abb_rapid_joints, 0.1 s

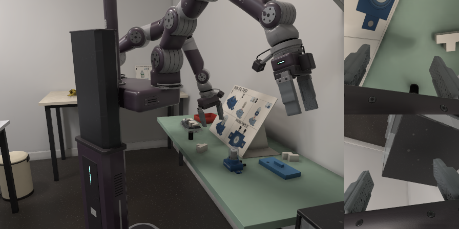R joints 100 33 9 79 0 36 -10, -35 -739 1145, -7 -38 -92, 100 -2 -6, 94. L joints -55 56 3 95 -4 12 131, 347 -210 929, 15 -18 -97, -94 28 -20, 94. Torso joints 812. Base. Camera -666 -948 1284, 68 69 -25, 71 -71 -1
T_ROB_R: MoveAbsJ [99.9,33.2,9.0,78.8,0.1,36.1,-9.6], vmax, fine, tool0;
T_ROB_R: g_MoveTo 94.0;
T_ROB_L: MoveAbsJ [-54.6,56.5,2.7,94.8,-4.0,12.4,131.2], vmax, fine, tool0;
T_ROB_L: g_MoveTo 93.7;
Set_torso [812.2];
Set_base [0.0,0.0,0.0];

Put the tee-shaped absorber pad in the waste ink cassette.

T_ROB_R: MoveAbsJ [99.9,33.2,9.0,78.8,0.2,36.1,-9.6], vmax, fine, tool0;
T_ROB_L: MoveAbsJ [-60.9,63.2,1.1,86.4,-1.1,24.0,148.1], vmax, fine, tool0;
T_ROB_L: g_MoveTo 94.0;
